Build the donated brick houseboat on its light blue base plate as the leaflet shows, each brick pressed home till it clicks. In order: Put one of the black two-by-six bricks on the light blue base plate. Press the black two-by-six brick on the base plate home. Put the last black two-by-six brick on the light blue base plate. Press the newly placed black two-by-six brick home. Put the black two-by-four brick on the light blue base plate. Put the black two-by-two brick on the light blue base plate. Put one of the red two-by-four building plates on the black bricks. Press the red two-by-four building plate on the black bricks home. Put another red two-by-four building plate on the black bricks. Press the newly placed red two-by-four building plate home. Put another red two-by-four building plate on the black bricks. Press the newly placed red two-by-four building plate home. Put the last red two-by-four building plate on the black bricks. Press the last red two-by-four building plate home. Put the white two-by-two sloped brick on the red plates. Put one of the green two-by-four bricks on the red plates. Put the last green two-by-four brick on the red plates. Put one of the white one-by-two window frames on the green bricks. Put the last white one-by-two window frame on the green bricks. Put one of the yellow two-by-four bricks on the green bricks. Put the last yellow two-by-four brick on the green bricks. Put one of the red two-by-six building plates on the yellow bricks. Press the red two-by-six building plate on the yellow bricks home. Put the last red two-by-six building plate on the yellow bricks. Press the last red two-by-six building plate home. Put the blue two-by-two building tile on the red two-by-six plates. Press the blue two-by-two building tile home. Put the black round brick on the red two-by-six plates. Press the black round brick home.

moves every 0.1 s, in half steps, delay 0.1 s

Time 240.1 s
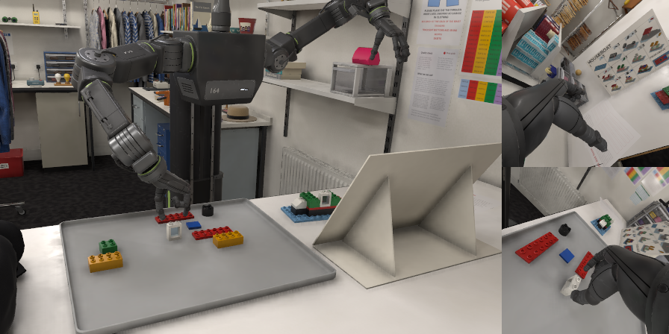C517 R460603480500600500586500550027t513512604i513567605m506536563r492534556l482533550e404528521 L601514579500600500441500581081t513510603i518411604m503411605r489410602l476412586e581478673

R498524501
R499522503
R499516503
hold
hold
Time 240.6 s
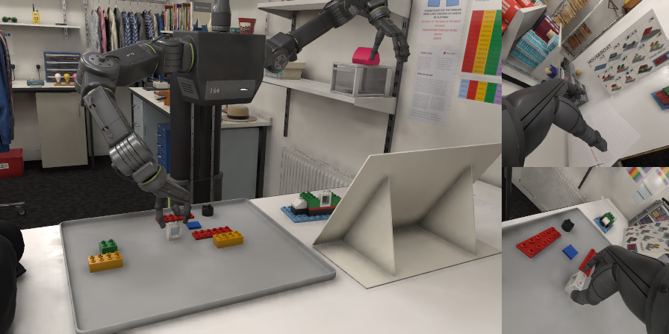C517 R460608479500600500586500551027t513512604i513567605m506536563r492534556l482533550e406531521 L601514579500600500441500581081t513510603i518411604m503411605r489410602l476412586e581478673

hold
Rt500503500i500497500
Rt500505500i500495500
hold
Rt500504500i500496500
Rt500504500i500496500
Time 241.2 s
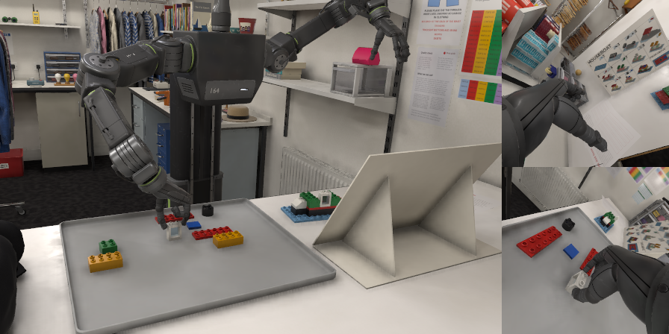C517 R460608479500600500586500551020t513517604i513562605m506536563r492534556l482533550e406531521 L601514579500600500441500581081t513510603i518411604m503411605r489410602l476412586e581478673

Ri500496500
Rt500501500i500498500
Rt500510498i501490498m500500499r500500499
Rt502521494i503480494m500500497r500500497l501500498
Rt502529489i504473489
Rm500500497
Rt503528490i502472489m500500497r500500498l501500498
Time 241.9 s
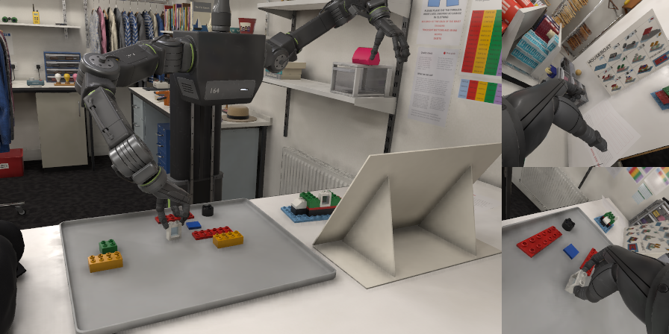C517 R460608479500600500586500551014t512521604i519558605m506537560r492534553l482533548e406531521 L601514579500600500441500581081t513510603i518411604m503411605r489410602l476412586e581478673

Rt507527490i496472488r500500498
Rt510527490m500500497r500500498l500500498
hold
Rm500500497r500500498l500500498
R499496503
